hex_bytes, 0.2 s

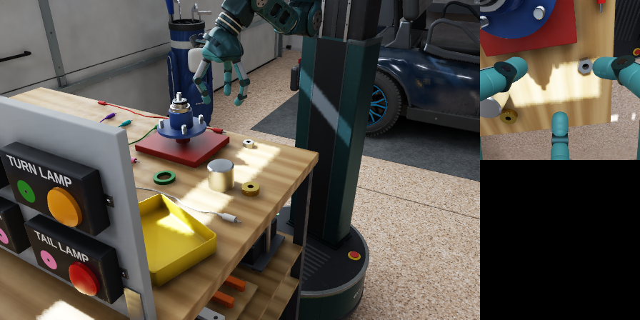R -41 323 905, 0 100 0, 93 0 37, 69, tips 0 -43 153, 37 22 152, -37 21 152. Base. Camera 1308, 0 49 87, 100 0 0

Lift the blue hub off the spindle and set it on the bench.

8796836FE7FE7F49CA875800800800800800800800800800800800800
